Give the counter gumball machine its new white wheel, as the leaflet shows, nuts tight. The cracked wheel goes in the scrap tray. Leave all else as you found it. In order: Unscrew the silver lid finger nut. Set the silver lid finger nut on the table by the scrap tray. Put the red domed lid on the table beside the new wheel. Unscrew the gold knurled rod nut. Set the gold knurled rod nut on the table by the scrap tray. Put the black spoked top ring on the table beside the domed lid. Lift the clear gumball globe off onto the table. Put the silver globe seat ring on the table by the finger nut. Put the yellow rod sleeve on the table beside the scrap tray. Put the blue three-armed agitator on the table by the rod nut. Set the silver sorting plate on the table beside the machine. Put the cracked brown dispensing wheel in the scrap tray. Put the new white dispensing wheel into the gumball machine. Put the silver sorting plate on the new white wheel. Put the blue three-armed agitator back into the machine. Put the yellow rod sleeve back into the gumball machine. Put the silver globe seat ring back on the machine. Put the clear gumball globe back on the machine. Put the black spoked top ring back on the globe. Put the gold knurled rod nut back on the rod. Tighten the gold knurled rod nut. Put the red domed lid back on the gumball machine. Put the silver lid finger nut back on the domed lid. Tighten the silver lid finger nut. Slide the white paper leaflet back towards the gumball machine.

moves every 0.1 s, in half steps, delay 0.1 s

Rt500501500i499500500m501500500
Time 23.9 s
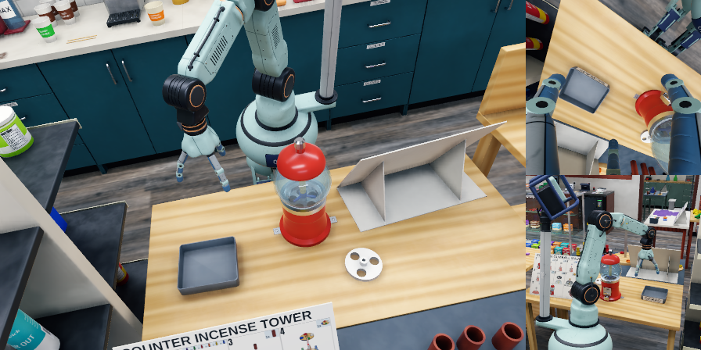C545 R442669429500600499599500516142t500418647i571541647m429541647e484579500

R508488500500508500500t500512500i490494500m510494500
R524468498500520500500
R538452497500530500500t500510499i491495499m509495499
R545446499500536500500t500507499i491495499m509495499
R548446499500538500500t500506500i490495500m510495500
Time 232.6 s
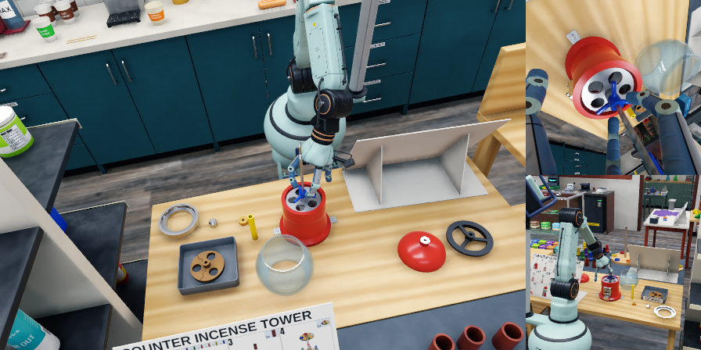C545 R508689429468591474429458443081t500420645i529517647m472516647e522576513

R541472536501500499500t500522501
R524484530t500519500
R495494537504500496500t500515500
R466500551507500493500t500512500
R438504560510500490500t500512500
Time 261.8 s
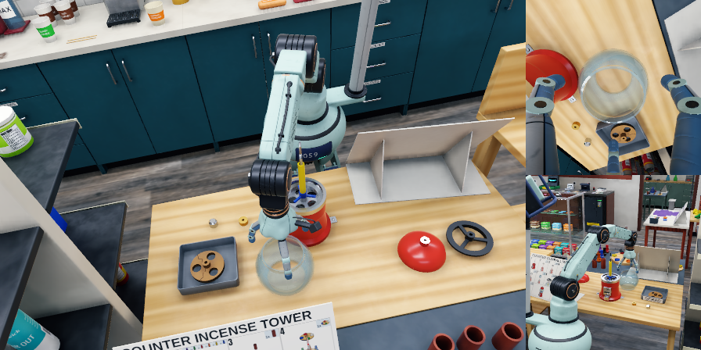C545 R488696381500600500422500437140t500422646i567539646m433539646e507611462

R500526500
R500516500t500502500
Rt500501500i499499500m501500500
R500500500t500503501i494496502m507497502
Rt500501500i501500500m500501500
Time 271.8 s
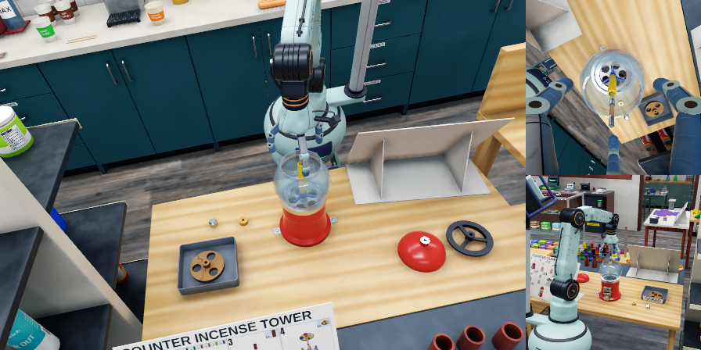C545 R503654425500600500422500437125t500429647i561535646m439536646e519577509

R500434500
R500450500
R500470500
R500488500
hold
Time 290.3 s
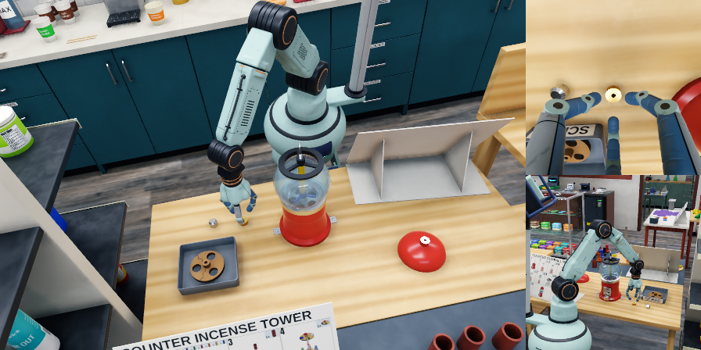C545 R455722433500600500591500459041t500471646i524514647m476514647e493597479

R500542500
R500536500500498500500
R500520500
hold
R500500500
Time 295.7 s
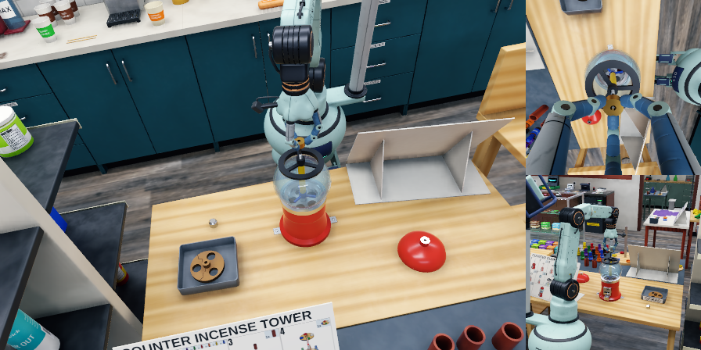C545 R504646426500600500546500589022t500480646i517509647m484509646e520577510

hold
R500522500
R500542500i477485484m523490486
R500540500
R500528500
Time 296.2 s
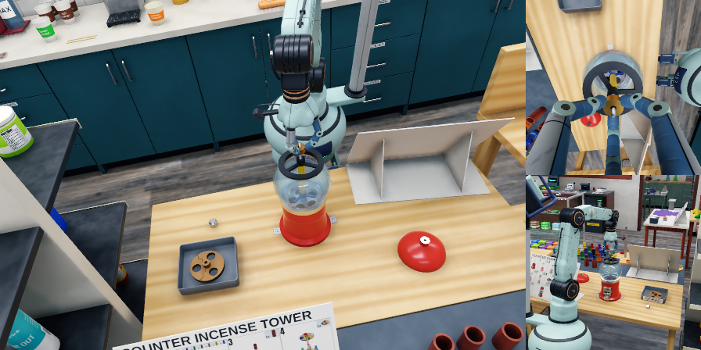C545 R504652426500600500546500589022t500480646i517509647m484509646e520577510

R499520501
R497518500
R497510500
R497504500
hold
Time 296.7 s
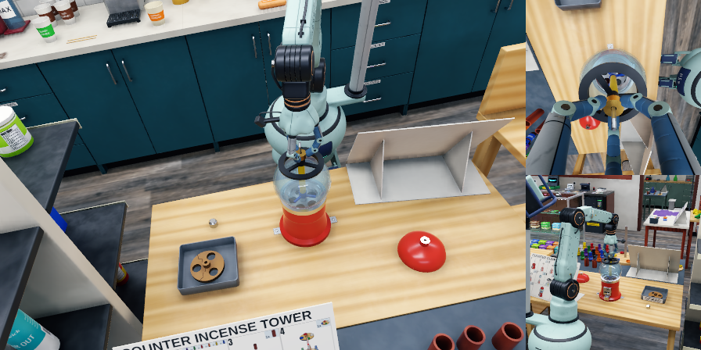C545 R505656426500600500546500589022t500481646i517510646m484510646e519577509

hold
R497502500500546500500
R497502500500590500500
R497502500500608500500
R497502500501612501500
R497502500501612501500
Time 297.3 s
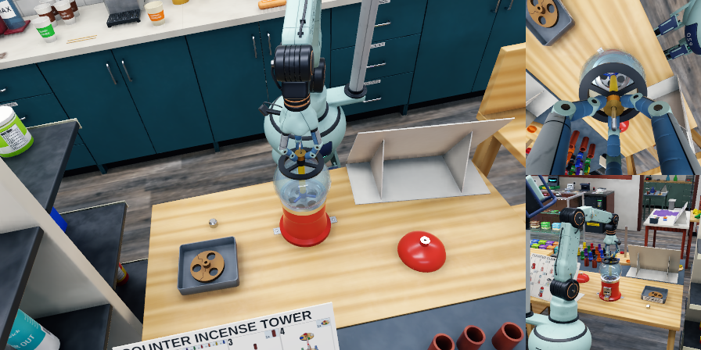C545 R505656425501600500589500545022t500481646i517510646m484510646e519577509

R497502500500610500500
R497502500499612501500
R497502500500612503500m521488487
R499502501501610501500
R499502501500612500500
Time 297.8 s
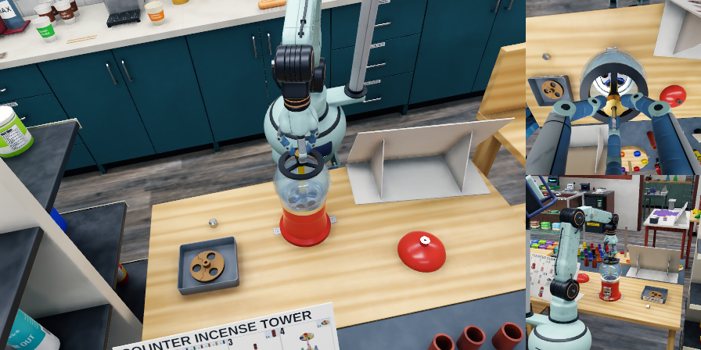C545 R504656425500600500579500439022t500481646i518509646m485510646e519577509

R497502500500610500500i475486485
R499502501500612500500
R499502501499610501500
R499502501500612503500
R499502499501612501500
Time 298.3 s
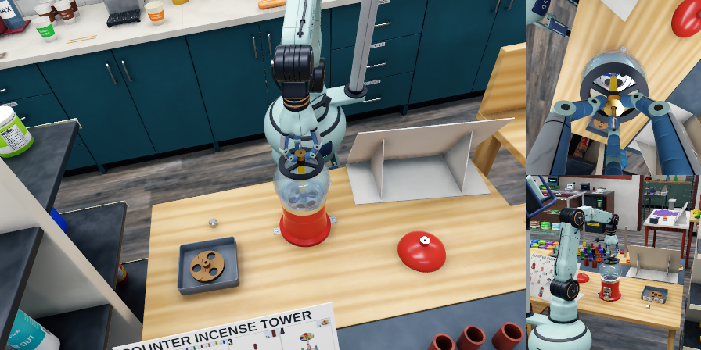C545 R504657426500600499499499400022t500481646i518510646m485510646e519577509

R499502499500610500500
R500502500499610501500
R500502500500610503500
R499502499501612501500
R499502499500610500500
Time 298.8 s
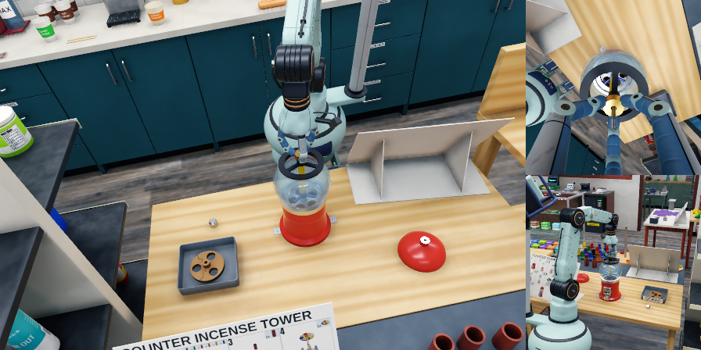C545 R504657426500600500414500449022t500480646i517509646m485509646e519577509

R499502499499610501500
R499502499500612503500
R499502499501612501500
R499502499500612500500
R499502499499612501500
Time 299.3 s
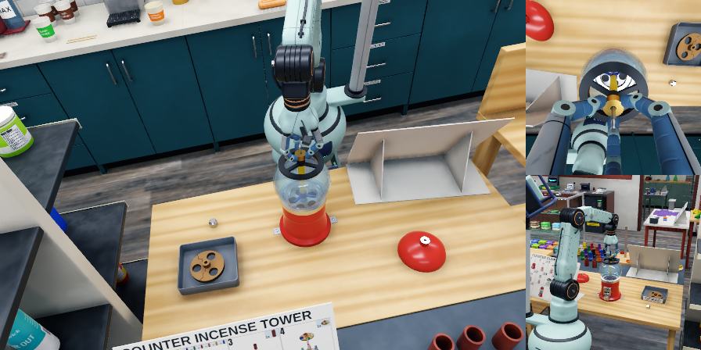C545 R504657426500600500411500546022t500480646i517509646m484509646e519577509

R499502499500612503500
R499502499501610501500
R497502497500602500500
R496502499500564500500
R497502500
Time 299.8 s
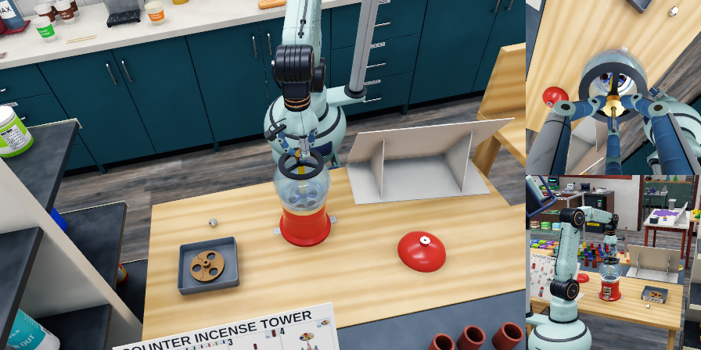C545 R505657426500600500486500599022t500481646i517510646m484509646e519577509

R497502500500506500500
hold
hold
Rt501513494i481489489m517491491
R497502500501498501500t500505498i493496497m506497497
Rt500499500i501500500m499500500
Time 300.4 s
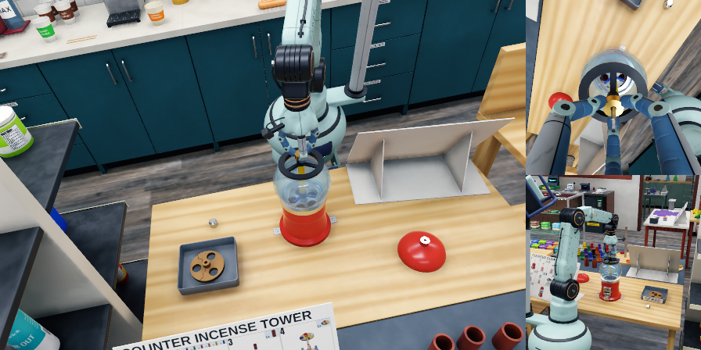C545 R505657426500600500492500600023t500480646i517510646m484509646e519577509

R497502500501490499500t500497500i503501500m498502500
R497502500501454499500t500495500i504502500m497502500
R499502499500414500500t500493500i507504500m494505500
R500500500499396499500t500495500i505503500m494505500
R500500500499390499500m496503500
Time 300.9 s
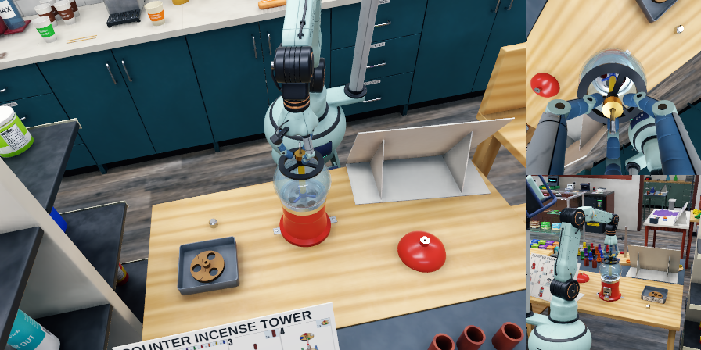C545 R504657426500600500450500587036t500473646i522513646m478513646e519577509

R500500500500390500500
R500500500501390499500m500499500
R500498500501390499500
R500498500499392499500
R500500500499390499500
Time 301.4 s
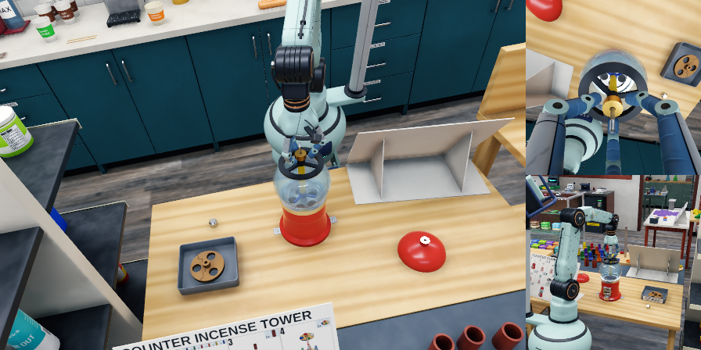C545 R504657426500600500400500492041t500472646i524514646m475514646e519577509

R500500500501390499500
R499500499501390499500
R499500499500390500500
R500500500500392500500
R501500501501392499500
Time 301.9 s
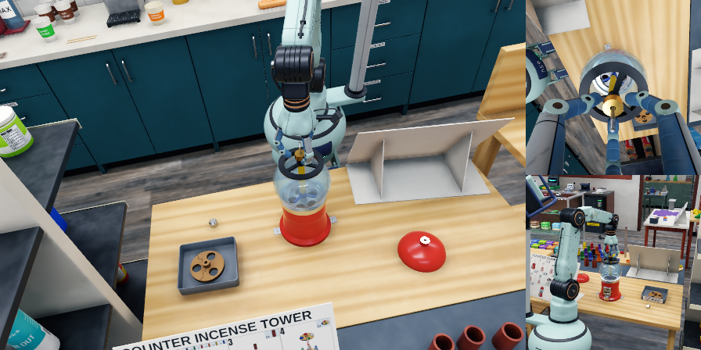C545 R504657426499600500446500416040t500472646i524514646m475514646e519577509

R500500500500392497500
R499500499499390499500
R500500500500390500500
R500500500500388500500
R500500500501390499500
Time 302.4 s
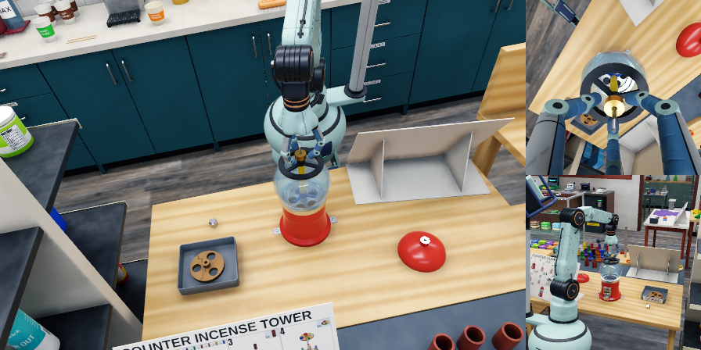C545 R504657426500600499553500415040t500472646i524514646m475514646e519577509

R500500500501392499500
R500500500500390500500
R500500500499392499500
R500498500499392499500
R499500501500392500500
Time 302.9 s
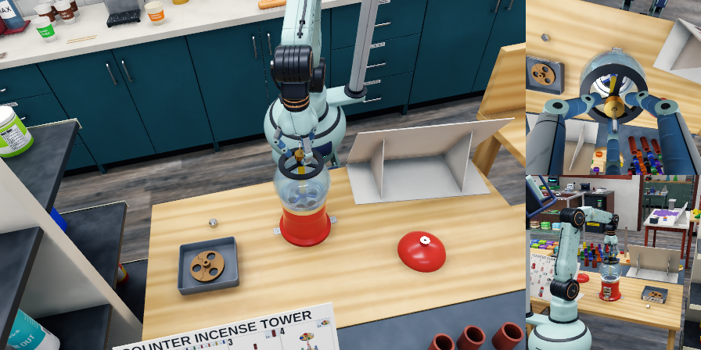C545 R504657426500600500600499490040t500472646i524514646m475514646e519577509

R500500500500390500500
R500500500500390500500
R500500500500392500500
R500500500501398499500
R500500500501434499500
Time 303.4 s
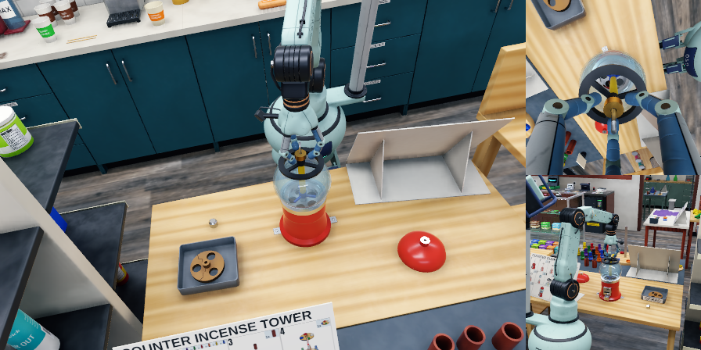C545 R504657426500600500554500584040t500472646i524514646m475514646e519577509

R499500499500476500500
hold
hold
Rt500503500i496498500m504498500
R500500500500502500500
Rt500503501i496498500m504498500
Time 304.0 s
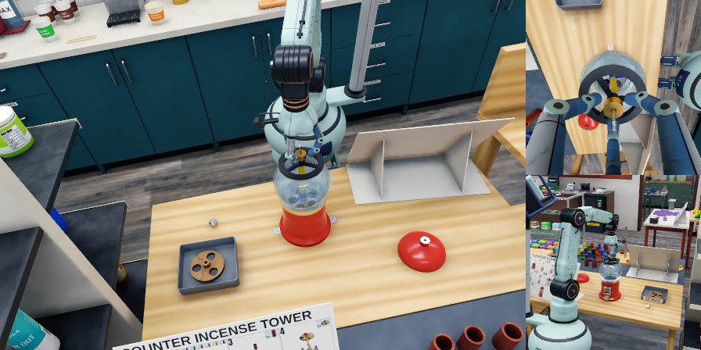C545 R504657425500600500545500590037t500473646i522513646m477513646e519577509

R500500500500502500500t500503501i496497500m504498500
Rt500504500m504498500
R500500500500502500500t500505500i496497500m500501500
Rt500505500i496498500m499501500
R500500500500502500500t500505500i501500500
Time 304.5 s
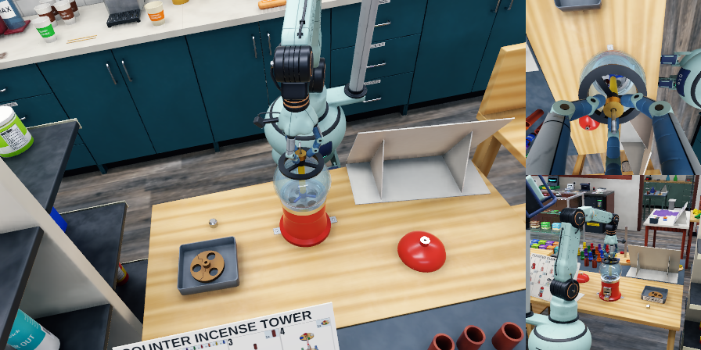C545 R504657426500600500546500589028t500480647i518510647m479512647e519577509

R500500500t500501500i499499500m501499500
R500500500500510500500t500507497i490494495m511494496
R500500500500548500500t500512493i482489490m518490491
R500500500500586500500t500511494i484491491m515491492
R500500500499604501500t500513494i482490490m516489491
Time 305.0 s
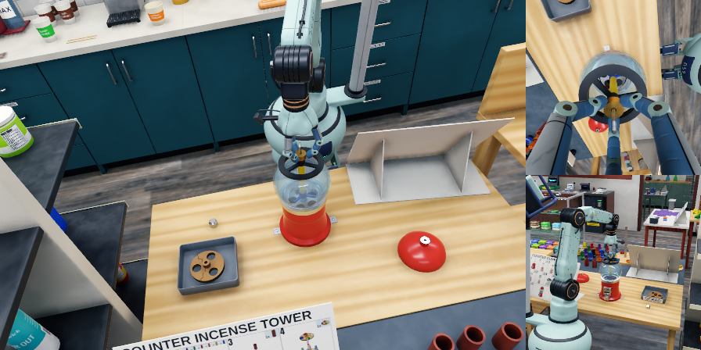C545 R504657426501600500573499568024t500482646i517509646m481512646e519577509

R500500500499608501500t500514493i479489488m518488490
R500500500500610500500t500516492i477488486m520487488
R499500499500610500500t500518491i475487485m522485487
R499500499501608501500
R499500499501608501500m521485487
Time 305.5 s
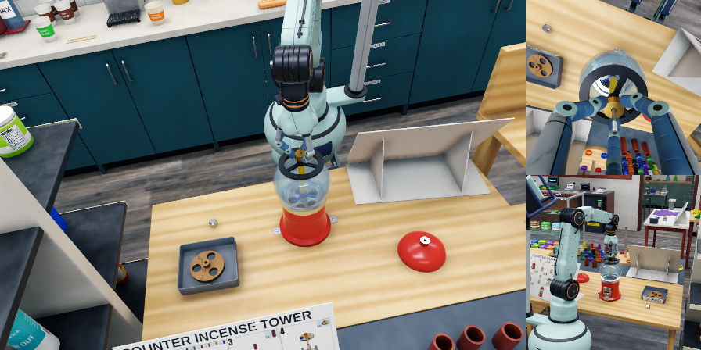C545 R504657426500600500596500474023t500482646i517509646m482512646e519577509

R499500499500610503500
R497500497499608501500
R497500497499610501500
R497500497500610500500
R497500497501610501500
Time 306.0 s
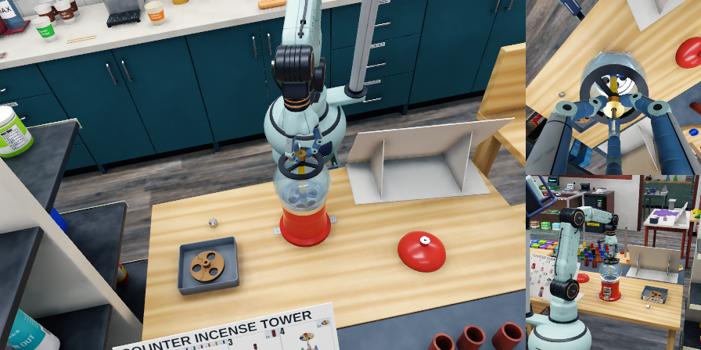C545 R504657426500600500537500407023t500482646i518508646m483512646e519577509

R496500499500608503500i474489485m519485488
R496500499500610503500
R496500499499610501500
R496500499499608501500
R494500500500610500500
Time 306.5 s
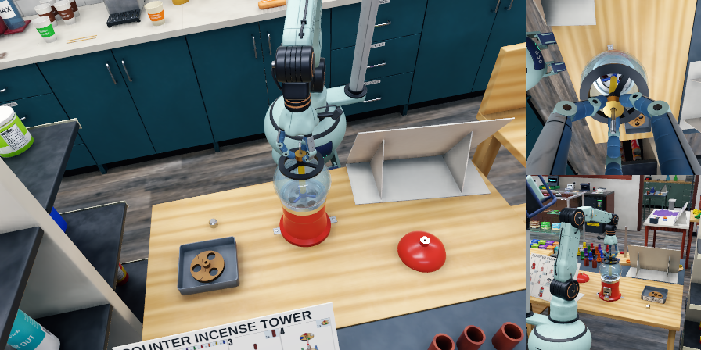C545 R505657426500600500432500427023t500481646i517508646m483511646e519577509

R494502500501608501500
R494502500501608501500
R496500502500608503500
R496502502500610503500
R496502502501608501500
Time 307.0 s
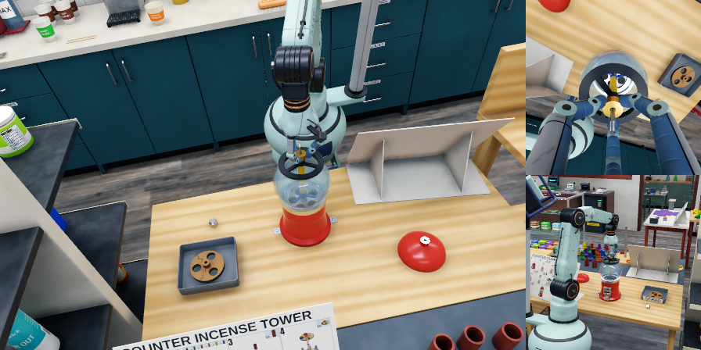C545 R504657425500600500402500519023t500481646i516508646m482510646e519577509

R496502502501608501500
R497502503501608501500
R497502503500610503500
R499502501500608503500
R499502501501600501500
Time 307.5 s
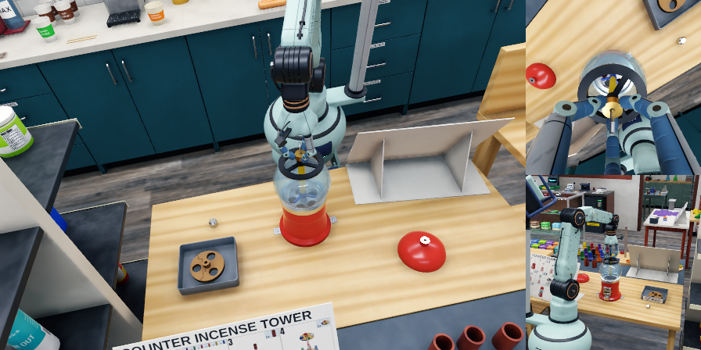C545 R504657425500600500465500594023t500481646i515509646m480510646e519577509

R499502501500564500500t501519490i478487486m522487487
R500502500500524500500
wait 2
Rt501515493i484489490m517490491
R500502500500498500500t500505498i494496497m506496498
Rt500499500i501500500m499500500
R501502501500490500500t500497500i502501500m498501500
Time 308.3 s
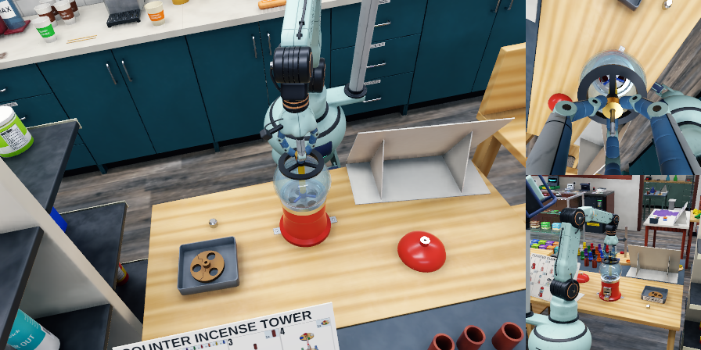C545 R504657425500600500492500600024t500481646i515510646m480510646e519577509

R500502500500452500500t500495500i504502500m496503500
R500500500500412500500t500492500i508504500m495505500
R500500500500394500500i508504500m498503500
R500500500501390499500t500497500i505502500
R500500500501390499500
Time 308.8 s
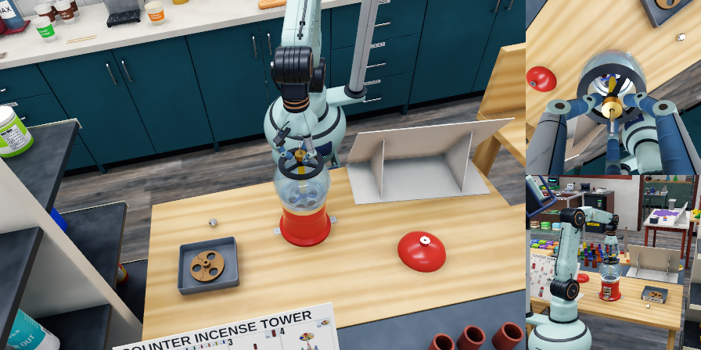C545 R504657426500600500434500575040t500472646i523514646m475514647e519577509

R500500500500392497500
R500500500499390499500
R500498500499390499500
R500498500500390500500
R500500500501390499500
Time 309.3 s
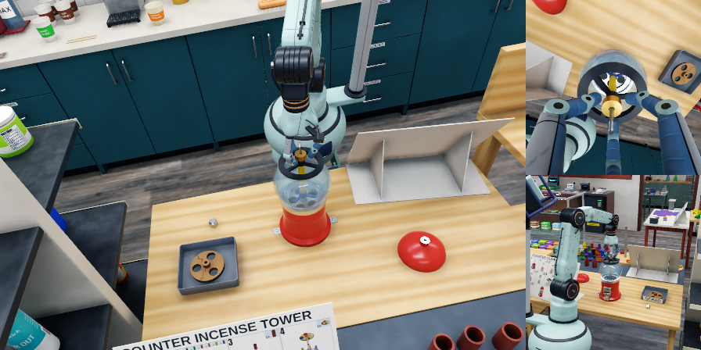C545 R504657426500600500402500483041t500472646i524514646m475514647e519577509

R500500500501390499500
R500500500500392500500
R500500500499390499500
R500500500500390497500
R500500500501390499500
